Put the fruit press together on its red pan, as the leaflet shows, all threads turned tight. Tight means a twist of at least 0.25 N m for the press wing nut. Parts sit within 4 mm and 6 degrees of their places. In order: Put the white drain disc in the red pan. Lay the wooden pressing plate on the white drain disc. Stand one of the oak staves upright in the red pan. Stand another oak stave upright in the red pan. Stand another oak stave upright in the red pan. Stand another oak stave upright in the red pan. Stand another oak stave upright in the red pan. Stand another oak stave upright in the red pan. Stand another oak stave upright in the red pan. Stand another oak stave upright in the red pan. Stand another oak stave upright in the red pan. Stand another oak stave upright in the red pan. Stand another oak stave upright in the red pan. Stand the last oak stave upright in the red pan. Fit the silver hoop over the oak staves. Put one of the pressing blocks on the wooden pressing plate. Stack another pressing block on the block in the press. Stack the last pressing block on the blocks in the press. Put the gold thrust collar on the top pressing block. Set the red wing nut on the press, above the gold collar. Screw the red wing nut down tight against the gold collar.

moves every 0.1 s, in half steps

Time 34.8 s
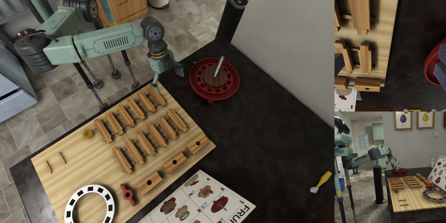C566 R505668359525593474572500569120e402611349

B492547491
B491547491
B491547490
B491547490
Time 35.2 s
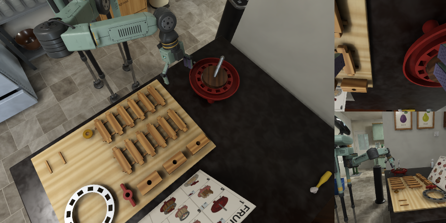C566 R515668370524593473574500567120e411611362

B492548490
B492546491
B492545491
B492544491
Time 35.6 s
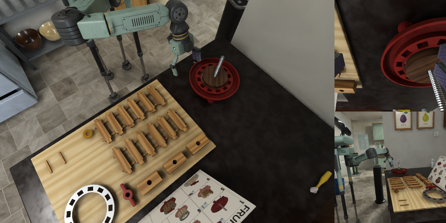C566 R525668381523593472576500565120e421611376

B492542492
B493540492
B493538493
B494536493
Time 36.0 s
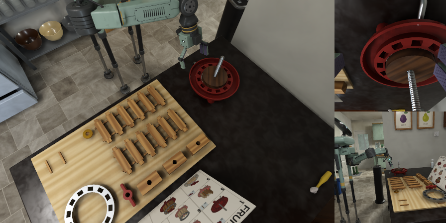C566 R533668388523593472577500564120e430611387

B494533494
B495529494
B495527494
B496523495
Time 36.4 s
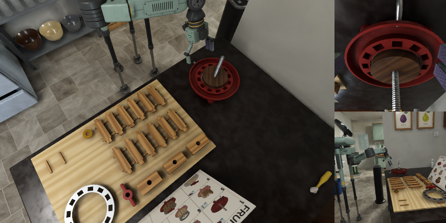C566 R540668396522593471578500562120e437611396

B496520496
B497516497
B497513498
B498509498
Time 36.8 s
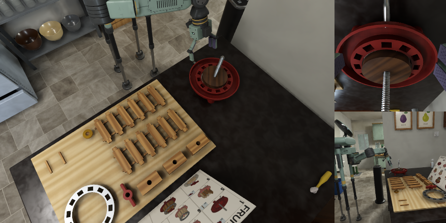C566 R544668399522593471579500562120e441611401

B499506499
hold
hold
hold
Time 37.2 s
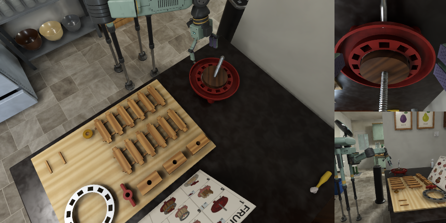C566 R544668400522593471579500561120e442611402

R482500489511528507460
R462500478524556512460
R448500470535576515460
R441500466540584512460
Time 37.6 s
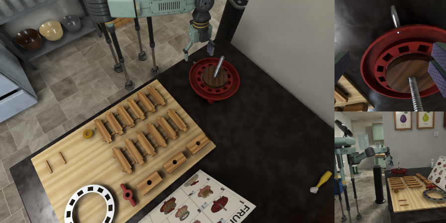C566 R536668395505599484597499525103e443610402

R437502463544590507460
R435502463544588499460
R431502462543588493460
R430502461541588486460
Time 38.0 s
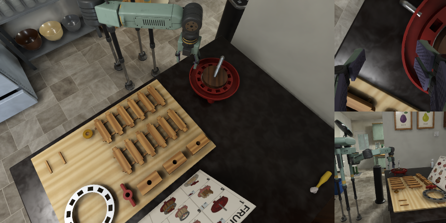C566 R523669388506599513593499462067e434614402

R430504465539588479460
R428504467536588474468
R426506468531590469500
R425506470526590463500
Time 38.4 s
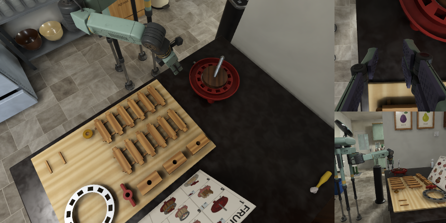C566 R510669381532592523558500419035e411624410

R427504473519588459500
R425504472511592457500e367556616
R427506477503590457500e377552633
R431508480499588456500
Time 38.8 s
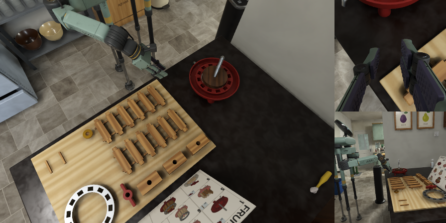C566 R493671376568573493490499400030e384635432

R433508479493586457500
R439506480487582463500
R450508485483570471500e459476601
R463510492483554477500
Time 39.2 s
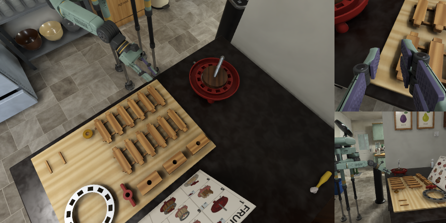C566 R481672372568553449441499420030e370638459

R470514494487546480500e491598558
R473518491488542482500
R478532490488532489500
R486542492493520496500
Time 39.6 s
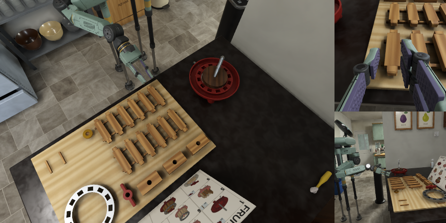C566 R477677371558541429423500437030e371660469

R495530497
R499512498500504500500
hold
R500502500500500500500
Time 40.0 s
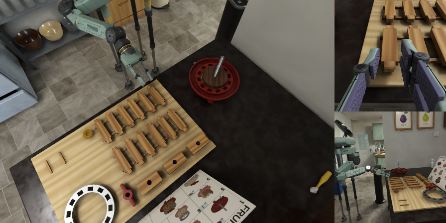C566 R476680371556541428421500439030e373668471

R500500500
hold
R501504498
R502516499
R505526497
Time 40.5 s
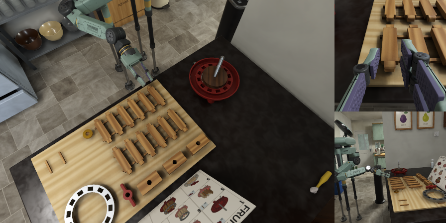C566 R477681370556541428421500439030e373669471

R505532495e508518500
R504532493e506516500
R503526495
R503518497
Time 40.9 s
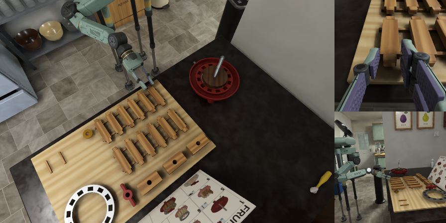C566 R477687369556541428421500439030e374672472

hold
hold
hold
hold
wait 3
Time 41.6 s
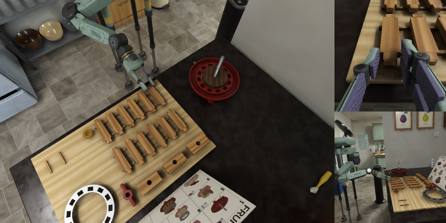C566 R478688369556541428421500439030e375673472

R502500501500500500469
hold
hold
hold
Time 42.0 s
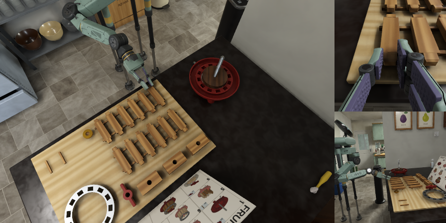C566 R478688369556541428421500439020e375673471

hold
hold
hold
hold
R502472501502502501500
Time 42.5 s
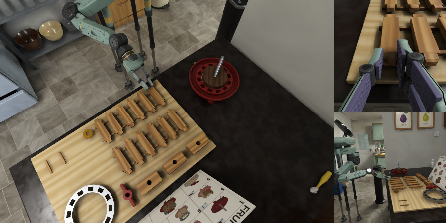C566 R478688369556541428421500439019e375673471

R510446501505504503500e495466462
R537430501518516511500e505432392
R566432501528528518500e536414323
R583436499536538522500e573372281
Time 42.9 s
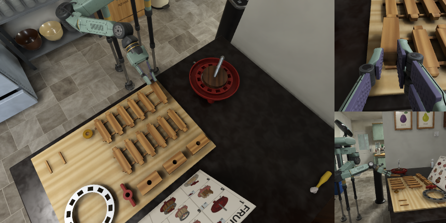C566 R484676369546553428415501447019e377662452

R590438496538542520500e612350283
R593440493541544519500e649356309
R601440487547546516500
R608438483555548512500
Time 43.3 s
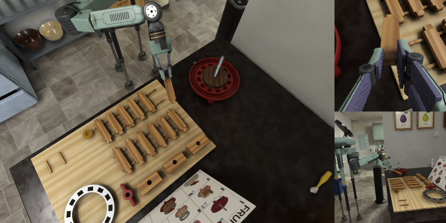C566 R500666368520574436404501471019e404634413

R609440479556550508500e687394418
R607444476555552502500e673384456
R600448472550554497500e654416478
R601452470550556490500e654454486
